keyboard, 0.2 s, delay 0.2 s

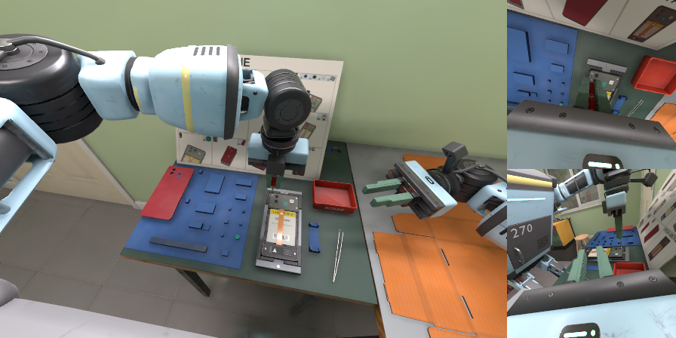R 239 329 220, -98 0 -18, -18 0 98, 20. L 47 368 283, 0 100 -1, 99 0 -17, 10. Base. Head 9 49. Camera 440, 0 75 66, 100 0 0

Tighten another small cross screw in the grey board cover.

L> r1 q23 x10
